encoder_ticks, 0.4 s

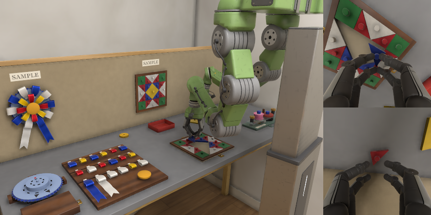R joints 19 17 22 63 155 103 36, 620 -349 909, 31 3 -95, -7 100 0, 32, tips 18 -24 146, 18 24 147, -18 24 147, -18 -24 147. L joints -30 -24 37 99 120 147 -7, 343 48 916, 0 0 -100, 92 40 0, 8, tips 18 11 146, 18 -13 146, -18 -5 145, -18 5 145. Torso joints 807. Base. Camera -396 1017 1452, 67 -67 -31, -71 -71 0
2263,2238,2294,2769,3813,3217,2455,32,18,-24,146,18,24,147,-18,24,147,-18,-24,147,1711,1773,2473,3178,3416,3725,1973,8,18,11,146,18,-13,146,-18,-5,145,-18,5,145,807,0,0,2048

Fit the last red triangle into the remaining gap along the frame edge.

2261,2249,2268,2749,3834,3168,2474,17,18,-17,147,18,14,147,-18,14,147,-18,-16,147,1709,1788,2417,3187,3468,3658,2010,0,18,0,141,18,4,139,-18,8,138,-18,-9,138,807,0,0,2048
